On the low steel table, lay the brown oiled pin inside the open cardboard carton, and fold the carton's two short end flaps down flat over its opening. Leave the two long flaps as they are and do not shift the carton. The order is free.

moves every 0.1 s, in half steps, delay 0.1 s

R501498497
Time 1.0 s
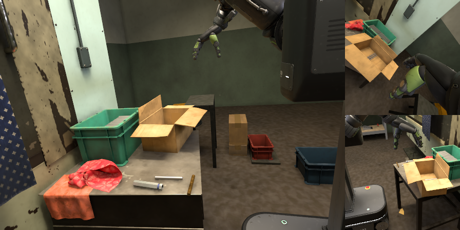C516 R535502489500600500403500524084t516498613i525600610m507602614r489602610l471598591e537449414

R501500497
Re499494503
Re498488504
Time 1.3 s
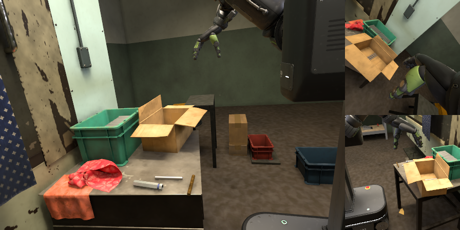C516 R535502488500600500403500524084t516498613i525600610m507602614r489602610l471598591e537449414

Re496480505
R499500498e494476506
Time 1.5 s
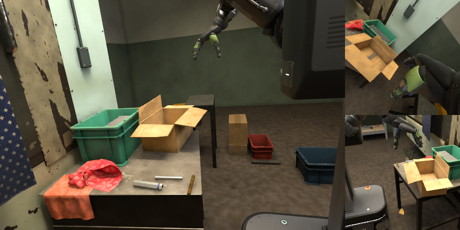C516 R535502488500600500403500524084t516498613i525600610m507602614r489602610l471598591e537448414

Re494472509
Re492468510
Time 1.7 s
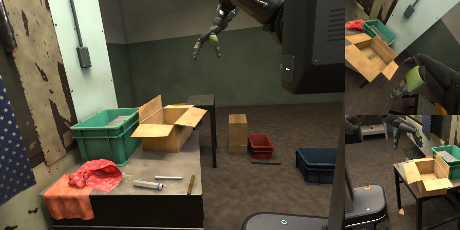C516 R535502488500600500403500524084t516498613i525600610m507602614r489602610l471598591e536445415

Re493466512
Re493464512
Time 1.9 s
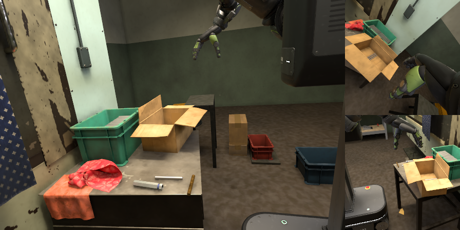C516 R535502488500600500403500524084t516498613i525600610m507602614r489602610l471598591e535442416

Re493466512
Re493468512
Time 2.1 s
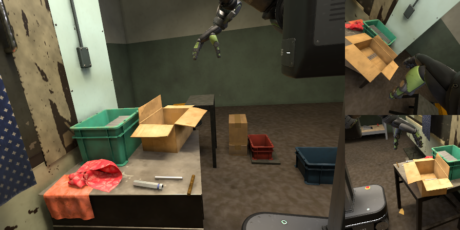C516 R535502488500600500403500524084t516498613i525600610m507602614r489602610l471598591e535439417

R502498499e495472511
Re497474509
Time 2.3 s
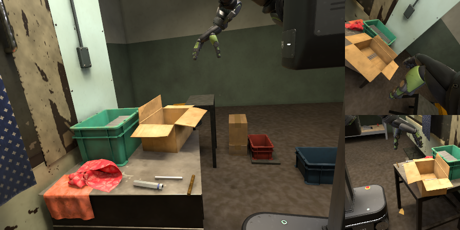C516 R535502488500600500403500525084t516498613i525600610m507602614r489602610l471598591e534436418

Re497480509
R501496497
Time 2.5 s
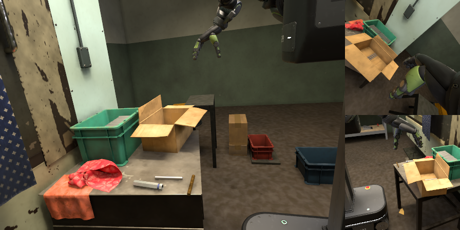C516 R535502489500600500403500524084t516498613i525600610m507602614r489602610l471598591e534433419

hold
hold
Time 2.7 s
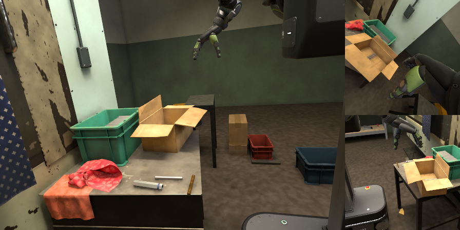C516 R535502488500600500403500524084t516498613i525600610m507602614r489602610l471598591e533432419

hold
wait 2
Ri499500500m500498500
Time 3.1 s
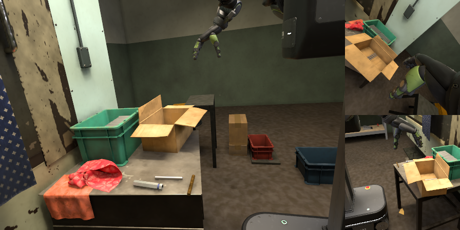C516 R535502488500600500403500524084t516498613i525600610m507602614r489602610l471598591e534432419

Ri497500500m499481499r499489503l500497501
Ri494500500m499457484r498463498l500481506
Ri494500499m499455467r499446477l502455496
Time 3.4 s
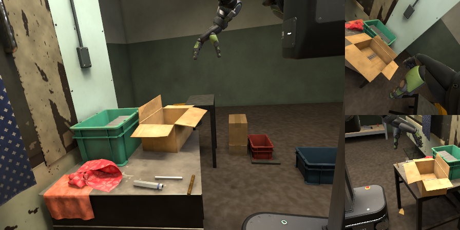C516 R535502488500600500403500524084t516498613i524600610m506597615r488600611l471597591e533432419

Ri495500499m500470461r500458454l504451474
Rm500488475r501481459l504468464
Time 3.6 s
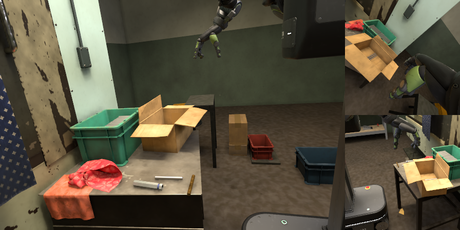C516 R535502488500600500403500524066t516498613i520600609m506561600r487564608l471576596e533432419

Rm501497490r501499479l501491473
Rm501499495r501500493l500501488
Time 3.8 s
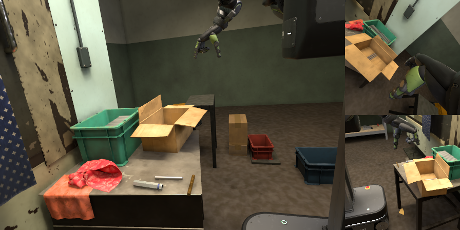C516 R535502488500600500403500524061t516498613i518600609m506551577r487545572l474544571e533432419

Rm501500496r500500496l500500495
Rm500500497r500501496e505490504
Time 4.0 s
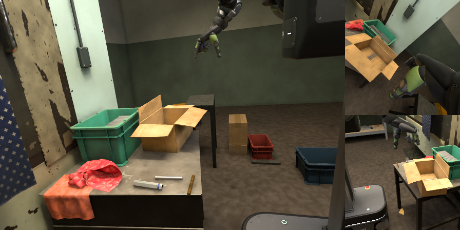C516 R535502488500600500403500524061t516498613i517600609m506550574r488546567l474544561e534432419

Re525466505
Re548446507
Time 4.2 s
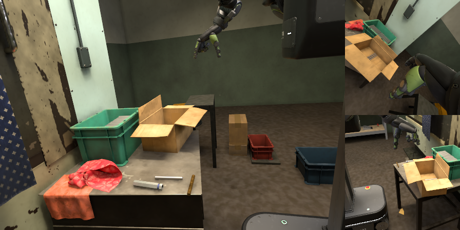C516 R535502488500600500403500524061t516498613i517600609m507550571r488546564l474544559e534431419

Re562440507
R502498499e568444508
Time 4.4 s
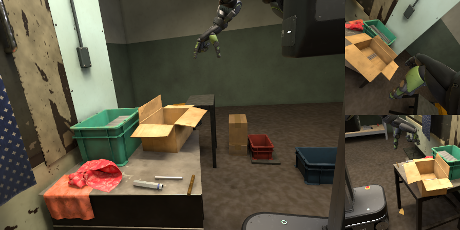C516 R535502488500600500403500524061t516498613i517600609m506550571r488547563l474544558e538426420

Re571448510
Re575454513
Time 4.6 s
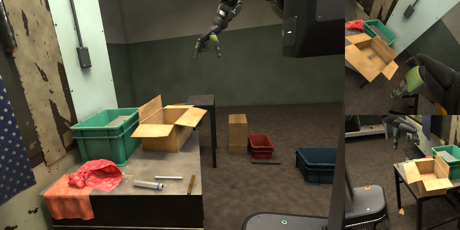C516 R535502488500600500403500525061t516498613i517600609m506550571r488547563l474544558e544421420

Re578460513
Re579466515
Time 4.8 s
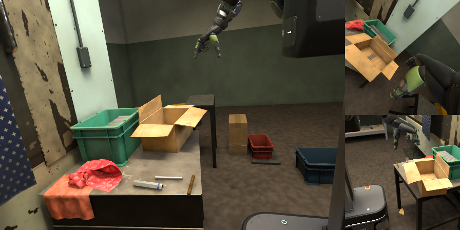C516 R535502489500600500403500525061t516498613i517600609m506550571r488547563l474544558e551416422

Re578474516
Re578480516
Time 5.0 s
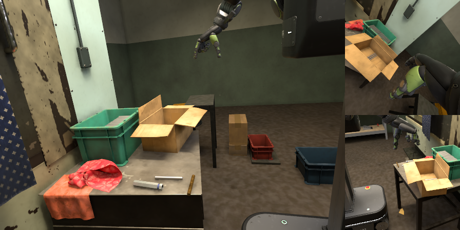C516 R535502489500600500403500524061t516498613i517600609m506550571r488547563l474544558e559413423

R498500497t500503500i499495501e570486516
R487508487500498500500t500508500i500487496e535494510
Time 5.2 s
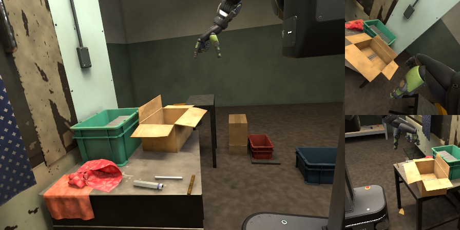C516 R535502489500600500403500525061t516498613i517600609m506550571r488547563l474544558e566411424

R473522477500496500500t500511496i502482489e492502503
R454540463500492500500t501511491e477508505
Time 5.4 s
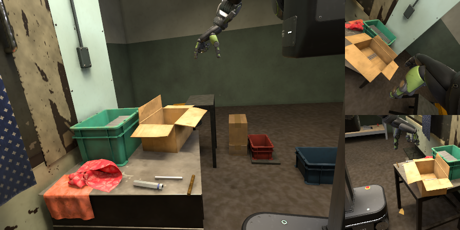C516 R534502488500600500403500524054t516501614i517594609m506550571r488547563l474544558e571410426

R442552452502490499500t502512486i502491492e485508514
R435562442500490500500t502511487i502491497
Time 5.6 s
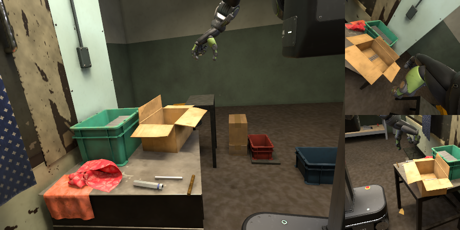C516 R530506485500600500402500522040t517510610i519581600m506550571r488547563l474544558e569411426

R433566434500490500500t501510492i501491499
R433568427500490500500t500510496i500495500
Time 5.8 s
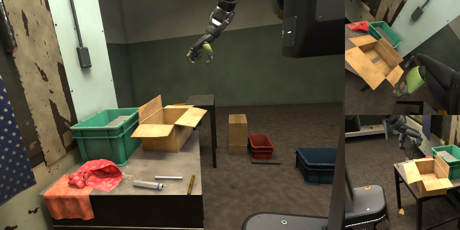C516 R524512480500600500402500519030t518517601i520577598m506550571r488547563l474544558e568411428

R434566421501490502500t500511499i500495500e509522547
R441562417501492502500t500503499i500498499e520528559
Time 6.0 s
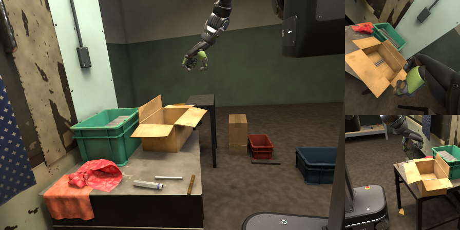C516 R517518473501600500401501515022t518523598i520572597m506550571r488547563l474544558e567413431

R446558414501492502500t500497500i500499500e506530556
R452556409500494500500t500501500i500499500e452524515
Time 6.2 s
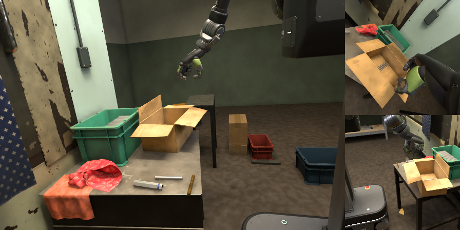C516 R511525466500600500401500513016t518528598i520570597m506550571r488547563l474544558e568416436

R455556403500494500500
R460554399t500504500
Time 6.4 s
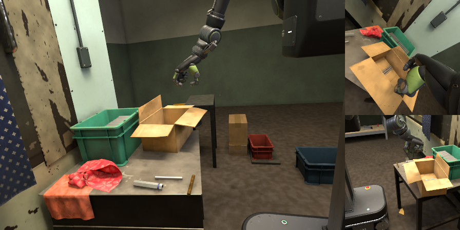C516 R507530457500600500401500510019t518525598i520570597m506550571r488547563l474544558e566418439

R466550393t500504500
R475546389t501505498i501495499m500500499r500500499l500500499
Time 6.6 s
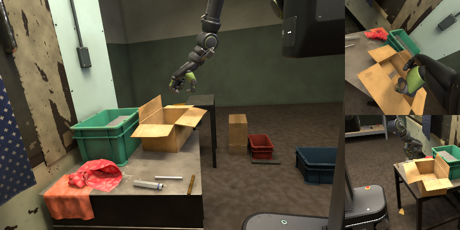C516 R503536448501600500400501508015t518529598i520570597m506550571r488547563l474544558e554419433

R481542388t500501500i500499500r500499500l500500499
R489538385499502503500t500502499i500498499
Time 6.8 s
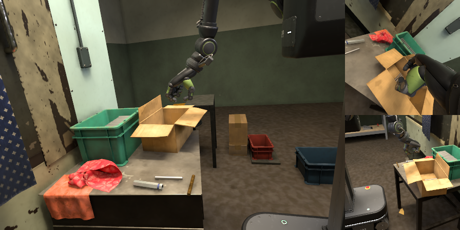C516 R500540437501600500400501508012t519531597i521569597m506550571r488547563l474544558e544422424

R494534382498504501500t500500501i500502501r500500501l500500501
R500530380500506500500m500500501l500500501e473522419
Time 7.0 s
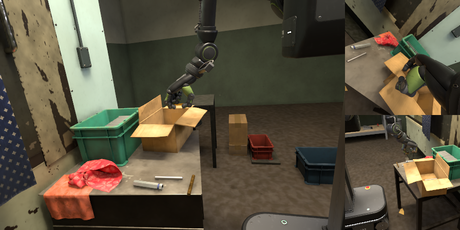C516 R498544427500600500400500509011t519532597i521567597m506550570r488546563l474544557e538425414

R501530382500506500500e482520443
R505534384500506500500e479528461
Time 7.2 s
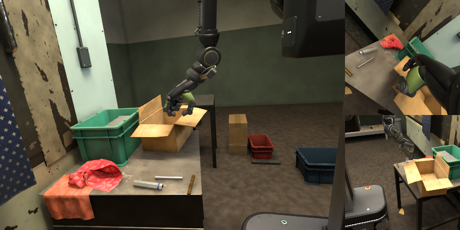C516 R498547415500600500401500510011t519532597i521568598m506550570r488546564l474544558e535427405

R504540390500506500500e475538469
R504552397498508501500e465554483
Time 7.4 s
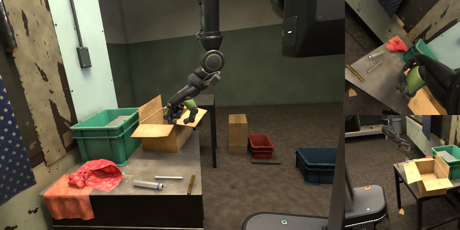C516 R499551404500600500401500512011t519532598i521569598m506550571r488546564l474544558e534429401

R505564406498508501500e457572497
R507576419500508500500e451590513
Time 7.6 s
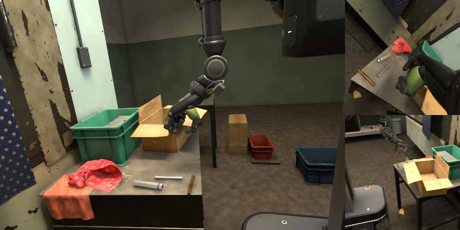C516 R499555394500600500401500515011t519532598i521569598m506550571r488546564l474544558e531434399

R507584433500510500500e452606525
R507588452500510500500e459614529
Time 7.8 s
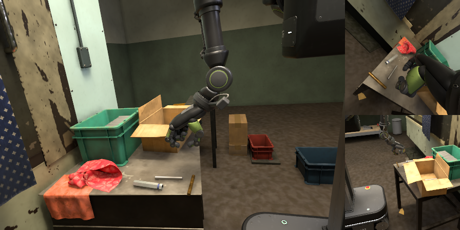C516 R499563385500600500401500517011t519532598i521569598m506550571r488546564l474544558e526442399

R507586467498508501500e472614530
R507574481498506501500e485600532
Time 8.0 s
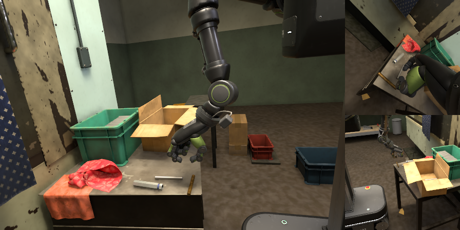C516 R500571380501600500402501521011t519532598i521569598m506550571r488546564l474544558e522453402

R504556492499506503500e493578529
R502532499501504502500e499546520
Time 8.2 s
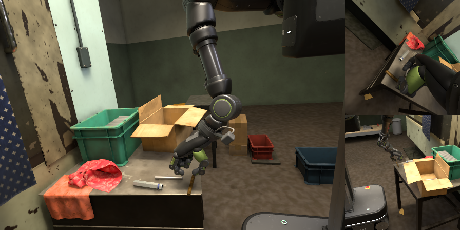C516 R501579378501600500403501523011t519532598i521569598m506550571r488546564l474544558e520463405

R502512499e500520507
hold
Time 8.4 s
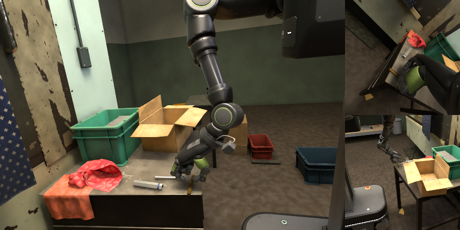C516 R501583378500600500403500525011t519532598i521569598m506550571r488546564l474544558e520469407

hold
hold
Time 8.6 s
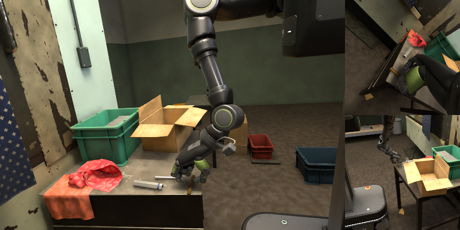C516 R501583378500600500403500525011t519532598i521569598m506550571r488546564l474544558e520469407

R500500500
R498506501500502500500
R499510503500504500500
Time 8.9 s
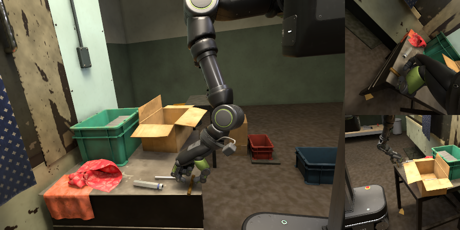C516 R501583378500600500403500525011t519532598i521569598m506550571r488546564l474544558e520469407

R499512503500504500500
R501512502
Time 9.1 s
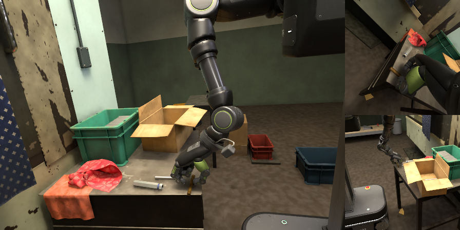C516 R501585378500600500403500526011t519532598i521569598m506550571r488546564l474544558e520470407

R500512500e501514504
R500512500e501516509
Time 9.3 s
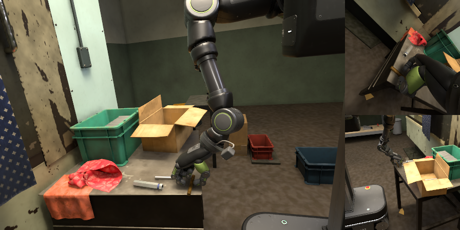C516 R501586378500600500404500527011t519532598i521569598m506550571r488546564l474544558e520471407

R502512499e502518513
R502512499e502518511
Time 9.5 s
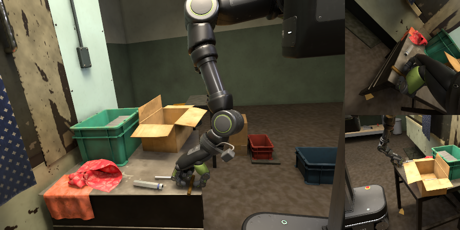C516 R501587378500600500404500526011t519532598i521569598m506550571r488546564l474544558e520473408

R500498500t500499500e500500500
Re499496496
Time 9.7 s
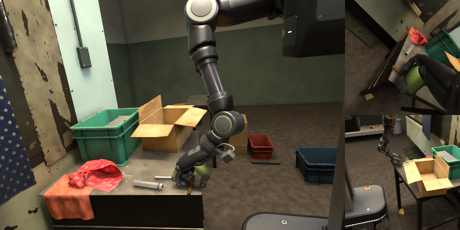C516 R501587378500600500404500527011t519532597i521569597m506550571r488546564l474544558e520474409

Ri499500500
hold
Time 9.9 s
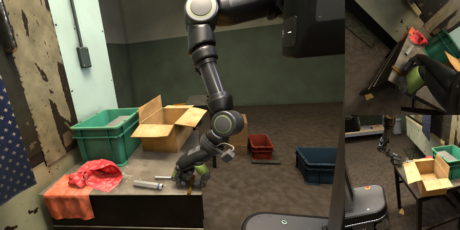C516 R501587378500600500404500527012t519532597i521569598m506550571r488546564l474544558e520474408

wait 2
Rt500502500i501498499
R502500499500502500500t500505500i501495499
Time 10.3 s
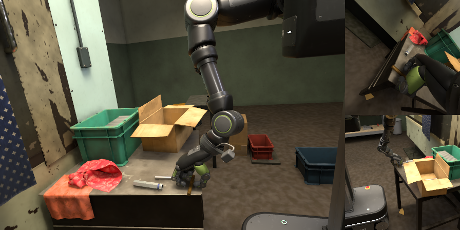C516 R501587378500600500404500527012t519532597i520569598m506550571r488546564l474544558e520474408

hold
Ri501495499
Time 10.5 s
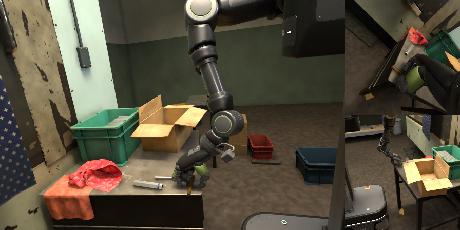C516 R501587378500600500404500527007t519534597i521566597m506550571r488546564l474544558e520474408

R500498500i501495499
Rt500501500
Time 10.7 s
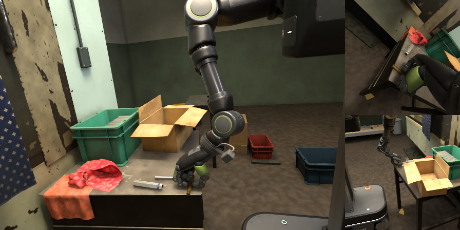C516 R501587378500600500404500527004t519536597i522563596m506550571r488546564l474544558e520474408

Rt500501500i500496499
Rt500503500i500496499
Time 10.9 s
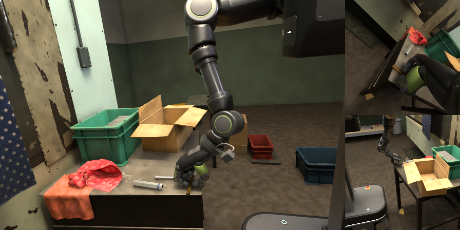C516 R501587378500600500404500527002t519537597i522561596m506550571r488546564l474544558e520474408

Rt500499500i499500500
Rt500502498i500498499m500500499r500500499l500500499
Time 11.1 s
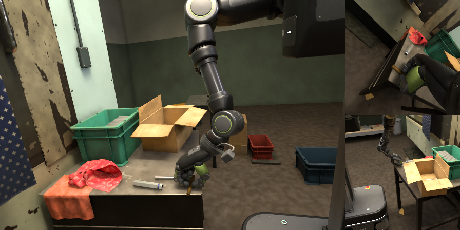C516 R501587378500600500404500527002t519537598i522560596m506550571r488546564l474544558e520474408

Rt500503497m500499497r500500497l500500498
Rl501500498
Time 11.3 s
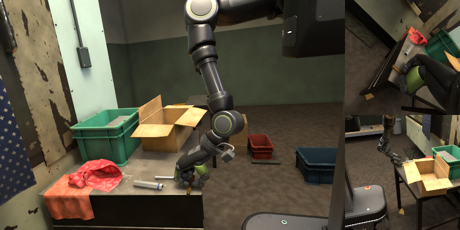C516 R501587378500600500404500527002t519537597i522560596m506550571r488546563l474544558e520474408

Rt501504499i501497498m500500497l501500498
Ri501496498m500500497r500500498l501500498
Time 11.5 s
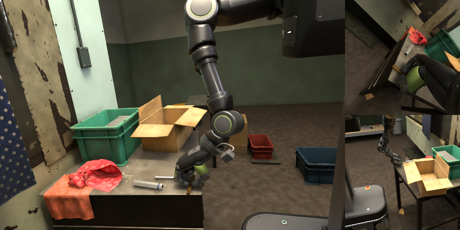C516 R501587378500600500404500527001t518538596i522560596m506549568r488546561l475544556e520474408

R500496500r500500498l500500498
R500490500t500503499m500500497r500500498l500500498
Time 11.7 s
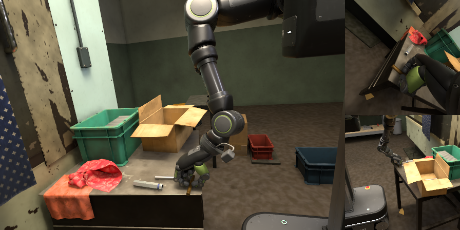C516 R501587378500600500404500527001t519538597i522560596m506550567r488546560l475544555e520474408

R500484500
R501476497m500500498r500500498l500500498
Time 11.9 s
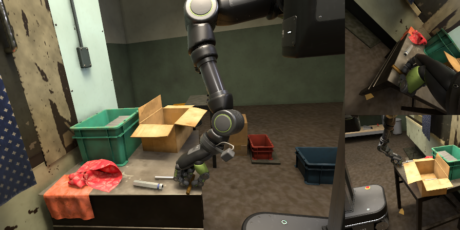C516 R501586378500600500404500527001t519538597i522560596m506550565r488546559l475544554e520473408

R502466499
R500450500
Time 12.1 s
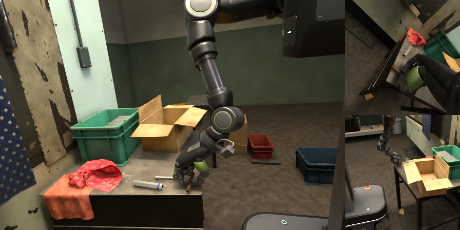C516 R501584378500600500404500527001t519538597i522560596m506550564r488546558l475544553e520471409

R500442500m500501499r500501499l500501499
R499440498
